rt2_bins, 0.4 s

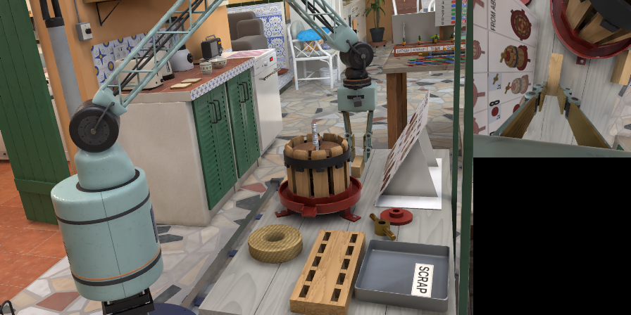R 854 -118 98, -1 0 -100, -76 65 1, 29. Base. Camera 13 -1497 690, 27 91 -33, 94 -32 -13

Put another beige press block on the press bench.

0 128 128 96 128 128 128 229 128 128 128
